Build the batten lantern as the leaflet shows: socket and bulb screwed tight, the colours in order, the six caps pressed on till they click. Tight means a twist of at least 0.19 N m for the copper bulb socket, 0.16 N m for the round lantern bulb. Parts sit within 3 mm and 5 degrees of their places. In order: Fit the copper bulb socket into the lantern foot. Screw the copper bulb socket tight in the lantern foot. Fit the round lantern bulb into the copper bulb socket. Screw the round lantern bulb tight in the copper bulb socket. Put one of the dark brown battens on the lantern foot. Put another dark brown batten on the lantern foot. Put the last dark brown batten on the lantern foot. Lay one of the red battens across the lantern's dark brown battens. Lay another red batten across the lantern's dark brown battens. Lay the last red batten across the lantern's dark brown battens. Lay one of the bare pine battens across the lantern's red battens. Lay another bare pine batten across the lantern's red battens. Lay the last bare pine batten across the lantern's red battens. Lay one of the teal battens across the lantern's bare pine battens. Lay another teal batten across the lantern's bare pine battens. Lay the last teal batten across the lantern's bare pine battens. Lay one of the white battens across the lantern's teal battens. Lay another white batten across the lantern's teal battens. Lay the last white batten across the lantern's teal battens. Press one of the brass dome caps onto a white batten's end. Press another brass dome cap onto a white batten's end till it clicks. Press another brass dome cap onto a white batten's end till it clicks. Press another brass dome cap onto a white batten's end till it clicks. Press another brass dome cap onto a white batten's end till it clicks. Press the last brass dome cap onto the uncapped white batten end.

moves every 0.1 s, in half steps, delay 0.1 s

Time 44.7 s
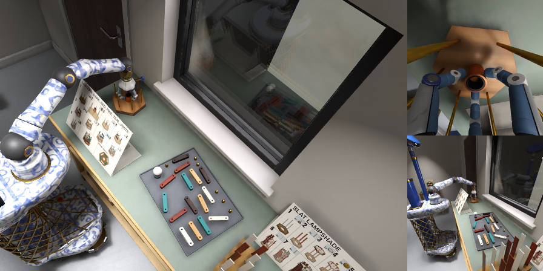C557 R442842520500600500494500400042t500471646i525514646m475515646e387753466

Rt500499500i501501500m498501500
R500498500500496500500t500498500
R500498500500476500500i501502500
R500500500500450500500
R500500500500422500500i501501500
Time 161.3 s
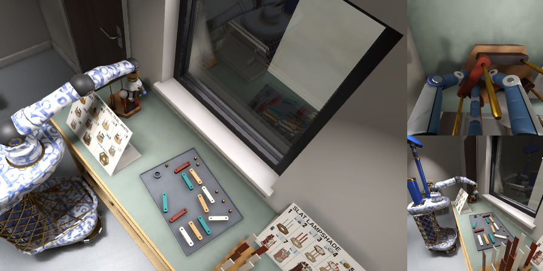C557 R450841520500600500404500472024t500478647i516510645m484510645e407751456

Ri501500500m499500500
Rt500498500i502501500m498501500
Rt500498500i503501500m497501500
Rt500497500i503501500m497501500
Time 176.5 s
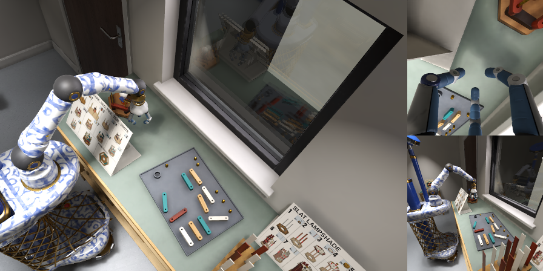C557 R467819461500600500580500560044t500470647i526515647m474515647e410714419

R568520402500542500500
R567518399498544500500
R567518398498544500500
R566518397500544498500
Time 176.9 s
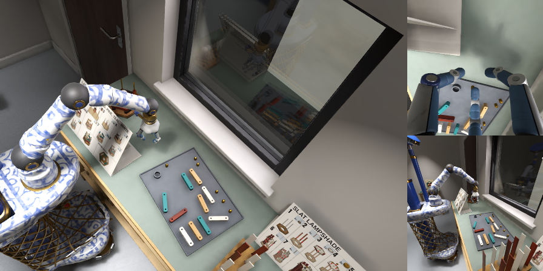C557 R482823439499600500595501531044t500470647i526515647m474515647e418715413

R562520396500542498500
R560518396500542500500
R558520393498544500500
R556520393498544500500
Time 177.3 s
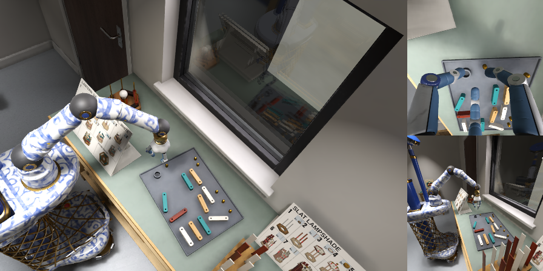C557 R495827415499600500600501498044t500470647i526515647m474515647e426720405

R554518392500542498500
R555518390500542498500
R551518389500544500500
R549518391499544498500
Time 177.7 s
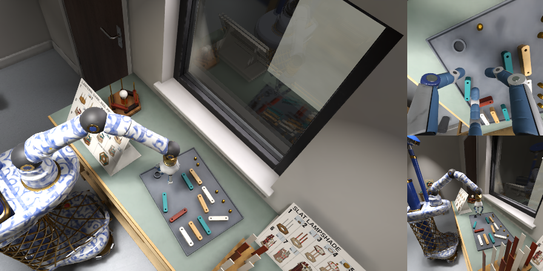C557 R507832391499600500594501465044t500470647i526515647m474515647e435727397

R547520388499542498500
R545520388500542498500
R543520389500542498500
R538524398498540500500
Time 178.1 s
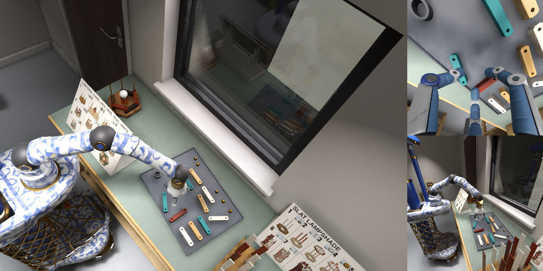C557 R517836366499600500577501436044t500470647i526515647m474515647e444739386

R532530415498534500500
R520532447500520498500
R507530479
R503518497
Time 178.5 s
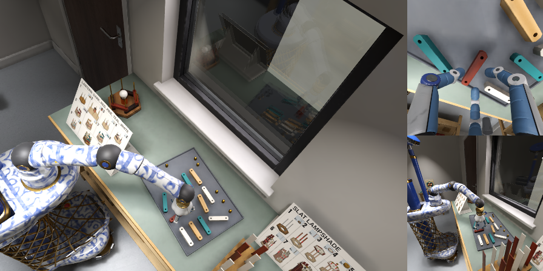C557 R522843351499600501562501422044t500470647i526515647m474515647e449753375

hold
hold
hold
R500512500t500506500i495497500m505497500
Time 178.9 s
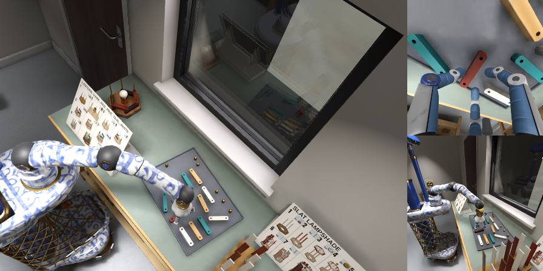C557 R523844351500600500562500422044t500470647i526515647m474515647e449755374

R500526500t500511500i491495500m509495500
R500532500t500503499i496498499m504498499
R500530502t500501500i499499500m501499500
R500522500t500500501i497498500m503498500
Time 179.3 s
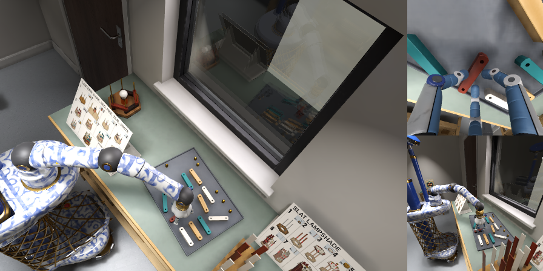C557 R523850351500600500562500422030t500476646i520511646m480511646e450757374

R500510500t500505499i496497499m504497499
Rt500507498i492496497m508496497
hold
R500500500t500507498i495496498m505496498
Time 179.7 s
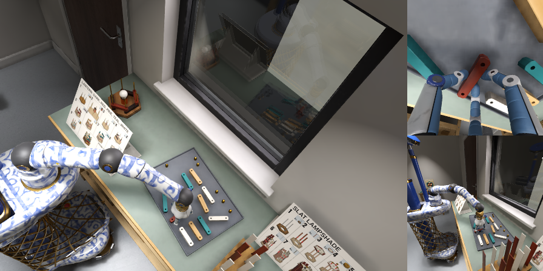C557 R523852351500600500562500422024t500478647i516510645m484510645e450759374

Ri499496499m501496499
hold
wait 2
R500498500
R500494500i501495500m499496500
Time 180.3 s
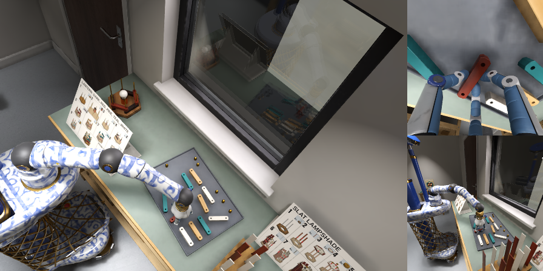C557 R523852351500600500562500422021t500478647i514510645m486510645e450759374

R500482500
R498468501
R492446515
R485434535
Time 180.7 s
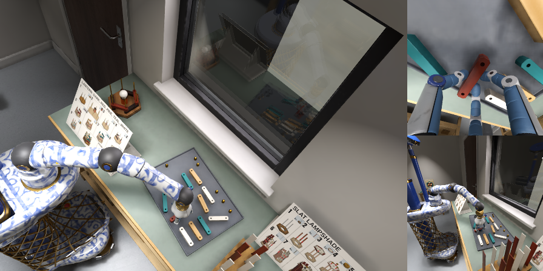C557 R522848351500600500562500422022t500478647i514510645m486510645e450756374

R468446570t500507497m498495500
R456466600
R448474615500498502500
R446476616500496502500t500506497i497497498m503497498
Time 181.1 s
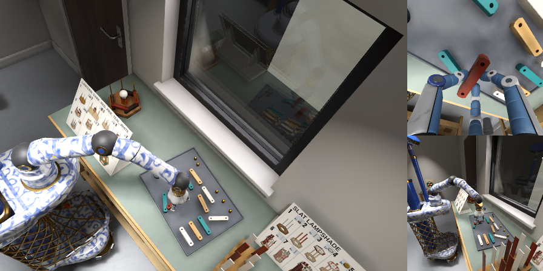C557 R516837365501600500562500422022t500478647i514509645m486509645e444740385

R446476616
R446476616
R444478614500498502500
R442478613
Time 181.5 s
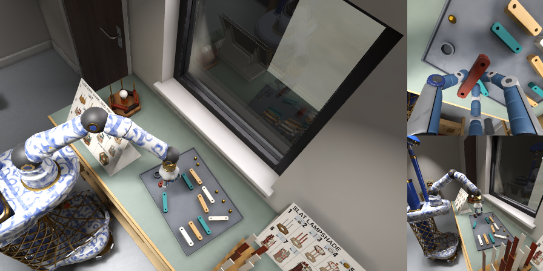C557 R505832391501600500564499423021t500478646i513510645m486510645e434727399

R442476613501498502500
R443476611501496502500i499496499m501496499
R443476611
R441476611500498500500
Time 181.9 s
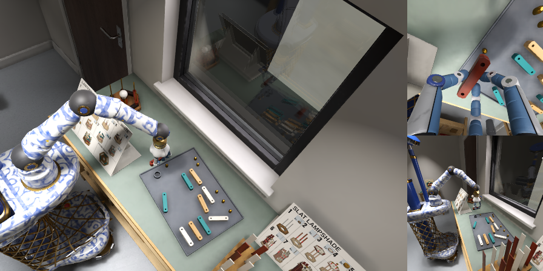C557 R492827416500600500566500424021t500478646i513510645m487510645e423720411

R439476610500498500500
R439476610
R439478610501498502500
R437478610501496502500
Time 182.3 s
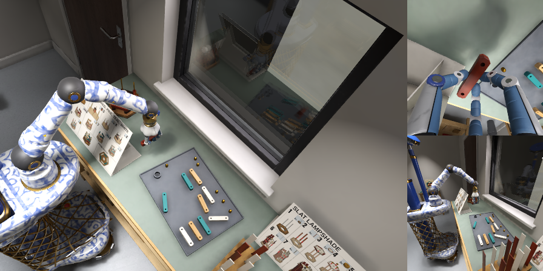C557 R479821440501600500566499425021t500478646i513510645m487510645e412715420

R435476607
R435476607500498500500
R435476607500498500500
R435478607500498502500
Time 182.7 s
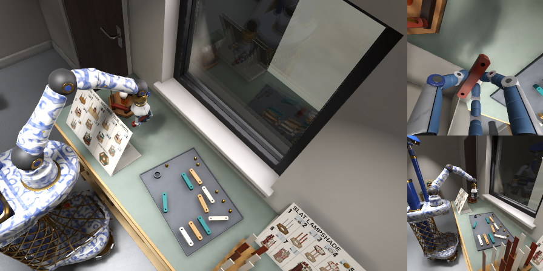C557 R465816465501600500568499427021t500478646i513510645m487510645e403715428

R433482607
R433488607502498500500i500495499
R431494608502496500500
R429496608
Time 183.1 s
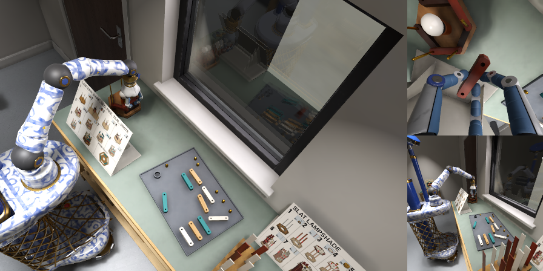C557 R451813489500600499569499427021t500478646i513510645m487510645e396719437

R430498606500498500500i498498499m502497499
R430498604502496500500
R434500599
R441504586502498500500
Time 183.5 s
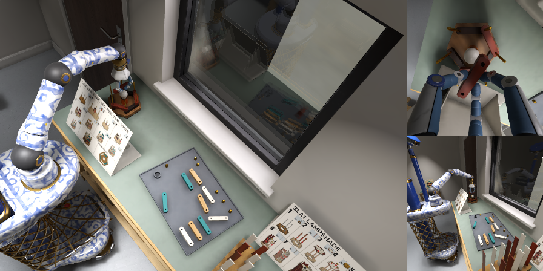C557 R435812513500600499571499429021t500478646i513510645m487510645e391729447

R461514556
R481522526
R496514509
hold
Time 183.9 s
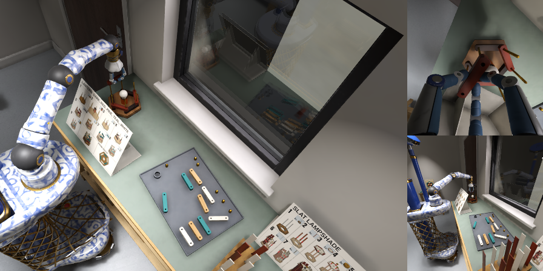C557 R426815526500600499571499430021t500478646i513510645m487510645e389740454

hold
hold
R500500500
R500504502
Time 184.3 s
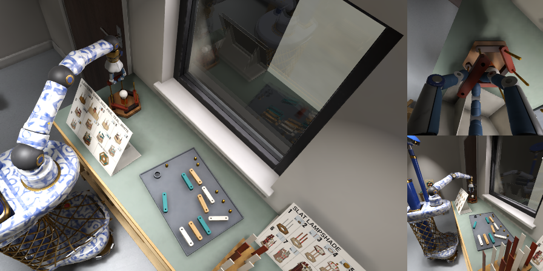C557 R426815526500600500571500430021t500478646i513510645m487510645e389740454

R500506502
R500508502
R500510500
R500512500
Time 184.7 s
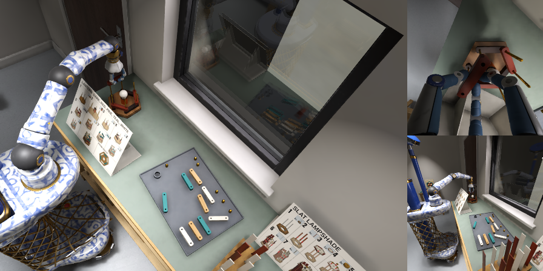C557 R426817527500600500571500430021t500478646i513510645m487510645e389741455

R500508500
hold
hold
R500516500
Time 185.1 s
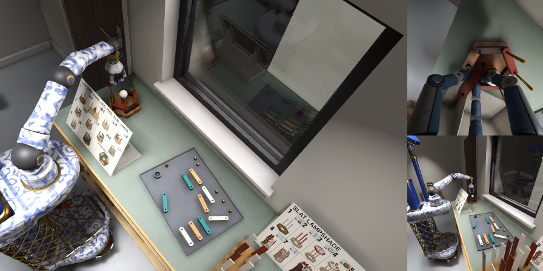C557 R426818527500600500571500430021t500478646i513510645m487510645e390742455

R500534500
R500554500
R500566500
R500570500
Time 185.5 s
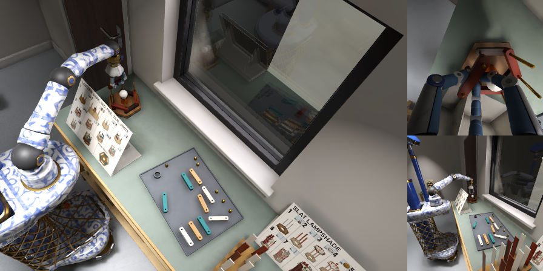C557 R426826527500600500571500430021t500478646i513510645m487510645e390744456

R500566500
R500550500
R500530500
R500512500
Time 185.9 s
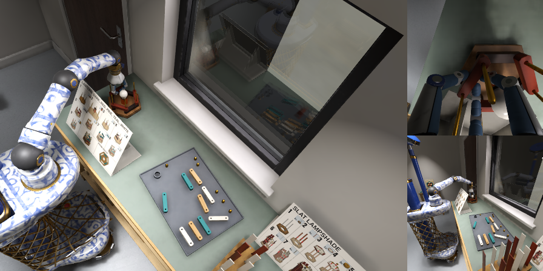C557 R426840526500600499571500430021t500478646i513510645m487510645e390750458

hold
R500500500
hold
Rt500504499i499497499m501497499
Rt500501500i500499500m500499500
Rt500499500i501500500m499500500
Rt500499500i501501500m499501500
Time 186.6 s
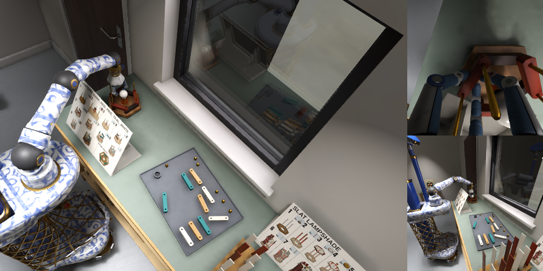C557 R426841526500600500571500430021t500478646i513510645m487510645e390751458

Rt500498500i502501500m498501500
Rt500498500i503501500m497501500
Rt500494500i508503501m492503501
Ri510503501m490503501
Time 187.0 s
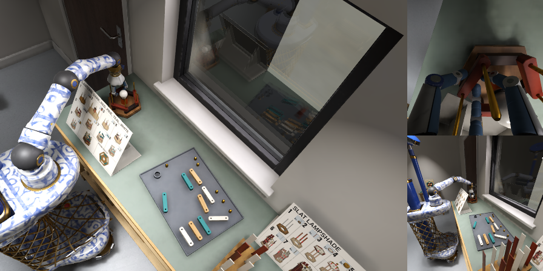C557 R426841526500600500571500430026t500475647i515512645m485512645e390751458

Ri509503501
Rm494502501
R500496500i503501501
R500476500
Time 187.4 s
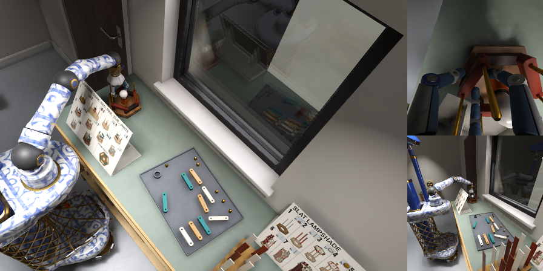C557 R426841526500600500571500430042t500470647i524515646m476515646e390751458

R500452500m499500500
R500424498
R501404496500498500500
R509398488500494500500
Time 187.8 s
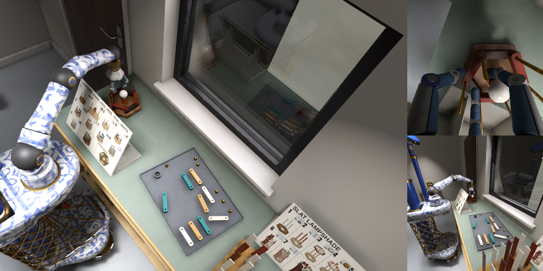C557 R426828526500600500571500430044t500470647i526515647m474515646e390746457

R523406475498490500500
R550444449498480500500
R575482424498470500500
R586500413500466502500
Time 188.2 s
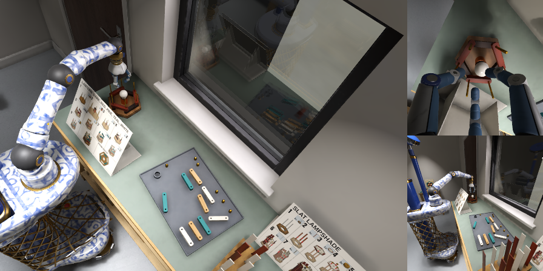C557 R434813518501600500579500439044t500470647i526515647m474515646e391735451

R589506411500464500500
R589508411498464500500e538476464
R587510411498464500500e539484467
R589516411498464500500
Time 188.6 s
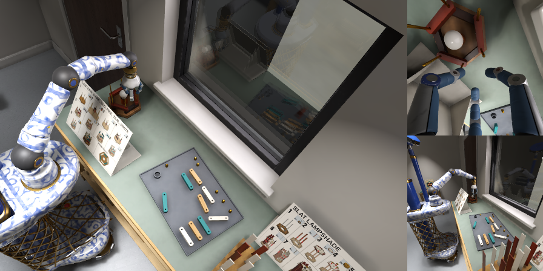C557 R454814498500600500593500463044t500470647i526515647m474515646e400727442

R589520411500464500500
R586524413500464500500
R586526415499464498500
R584528414499464498500
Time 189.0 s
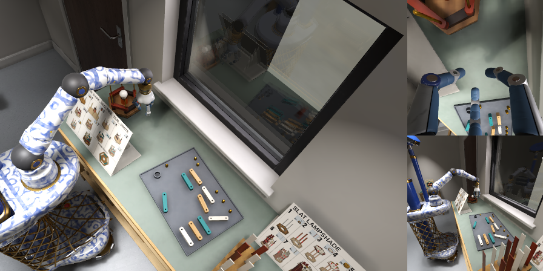C557 R473819479500600500600500490044t500470647i526515647m474515646e411726433

R586528413500464500500
R586528413500464500500
R586530413500464498500
R584530414500464498500
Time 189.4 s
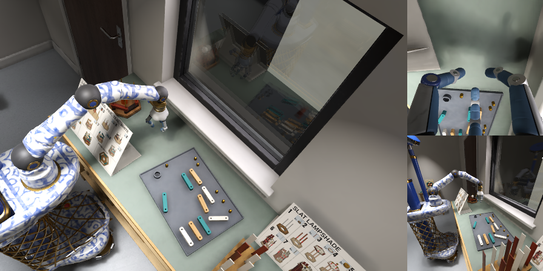C557 R491825459500600500598500518044t500470647i526515647m474515646e424730425

R586528415499466498500
R586528415499466498500
R584530414500464500500
R576534422500468500500
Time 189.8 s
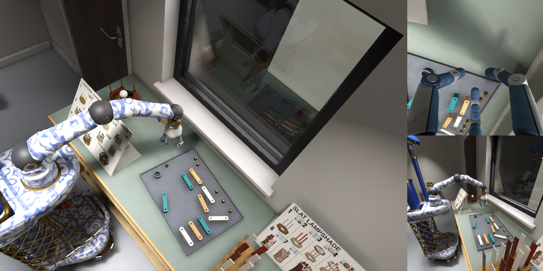C557 R510832440500600500590500544044t500470647i526515647m474515646e436740415

R564538434500474498500
R539538460500484498500
R516532486500492498500
R502518499
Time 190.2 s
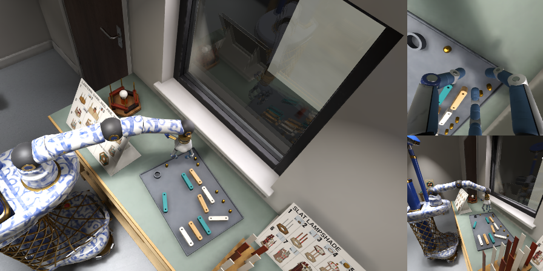C557 R521840428499600500581501558044t500470647i526515647m474515646e446756407

hold
R500500500
hold
B500499500
B500493500
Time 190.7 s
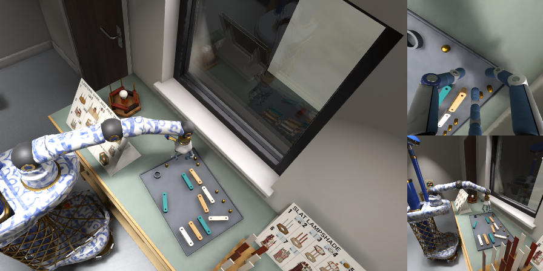C557 R522842428500600500581500559044t500470647i526515647m474515646e446757407

B500482500
B499471500
B499463500
B499458500
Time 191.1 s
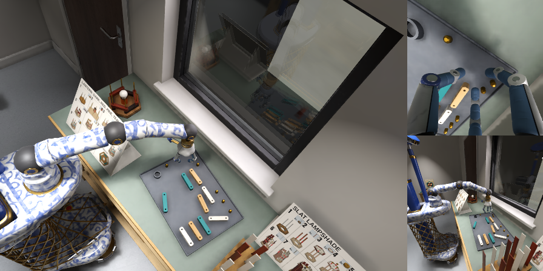C557 R527842423500600500581500559044t500470647i526515647m474515646e451757401

B500456500
B500458500
B499465500
B499476500
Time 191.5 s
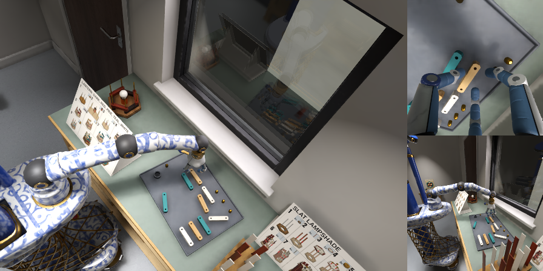C557 R540842409500600500581500559044t500470647i526515647m474515646e464757388

B500488500
hold
hold
hold
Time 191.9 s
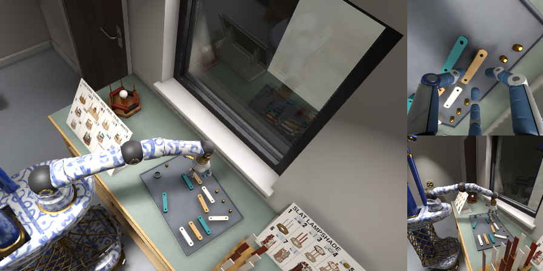C557 R544842404500600500581500559044t500470647i526515647m474515646e468757383

hold
hold
R498516501t500501500i499499500m501500500
R496532501500502500500t500507500i494496500m505497500
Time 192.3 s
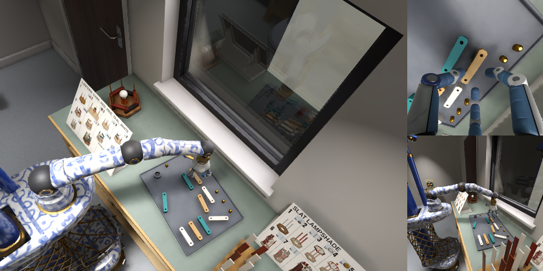C557 R544842404500600500581500559044t500470647i526515647m474515646e468757383

R498538501t500508500i493496500m507496500
R500534502t500504499i495497498m505497498
R500526500t500501500i498499500m501499500
R500514500t500504500i497498500m503498500
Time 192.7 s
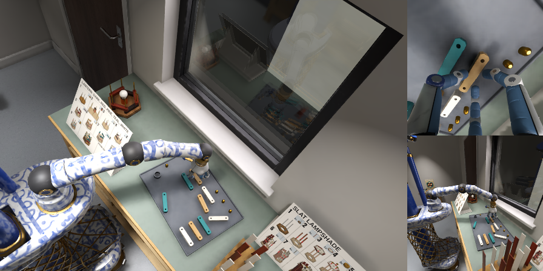C557 R543849405500600500581500558030t500477646i520512646m480512646e469761384

Rt500504500
Rt500499500
Rt500502499i497498499m502498499
Rt500506497i494496496m505496497
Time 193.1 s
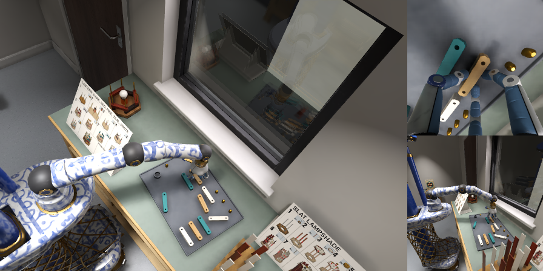C557 R543851405500600500581500558028t500477647i518511647m481511647e469762384

Ri495496497
Rt500507498
Rt500507498i499496499m502497499
Ri500496500m500496500
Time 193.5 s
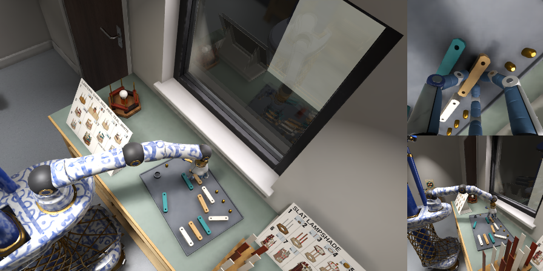C557 R543851405500600500581500558022t500478646i514510645m485510645e469762384

Rt500506498i500495500
hold
hold
R500498500
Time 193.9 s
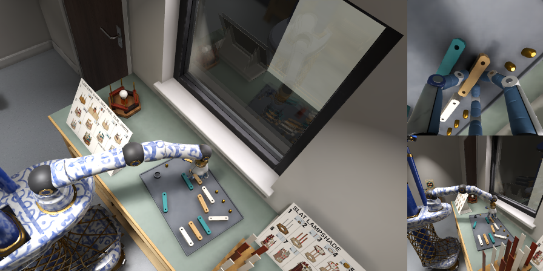C557 R543851405500600500581500558023t500478647i514510645m485510645e469762384

R500494500
R500482500
R498470501i501495499m499495499
R489448510500496500500
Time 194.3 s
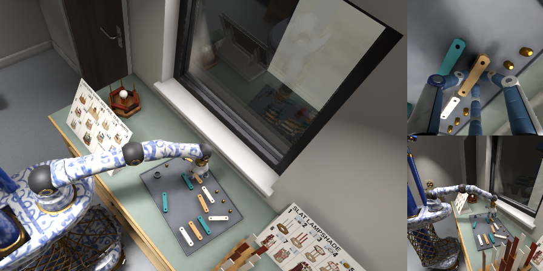C557 R543848405500600500581500558023t500478647i514510646m485510645e469761384

R478434523500488500500
R452442550500474500500
R427462574500462502500
R416470588498458501500
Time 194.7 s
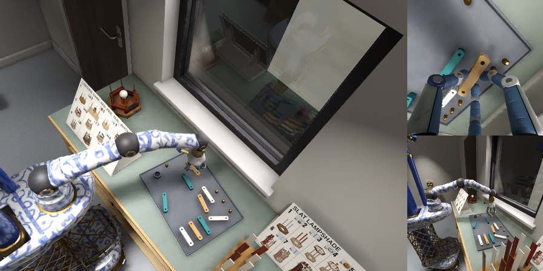C557 R536836413500600501572499569023t500478647i515509645m484510645e464748386

R413470589498456500500
R413470589500456500500
R414472587500456502500
R414472587500456502500
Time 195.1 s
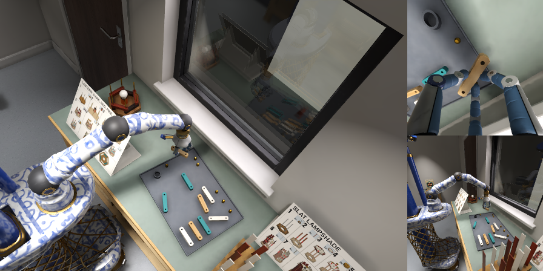C557 R517830433501600500545500589023t500478647i515509645m484510645e454734394

R416472588500456502500
R416472588500456502500
R415472590500456502500
R414472587500456502500t500508497
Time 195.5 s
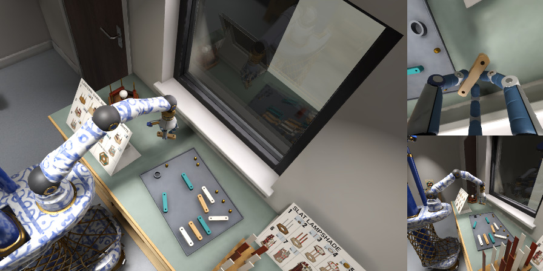C557 R498824452500600500513500599023t500478647i515509645m484510645e445728401

R414472587502456500500
R416472588502456500500
R416470588500456500500
R416472588500456500500
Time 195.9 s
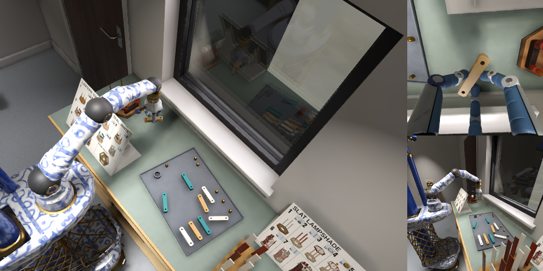C557 R479818472500600500479500598023t500478647i515509645m484510645e437727408

R414474587500456502500
R414478587500456502500
R415482590500458500500
R421486583502460500500
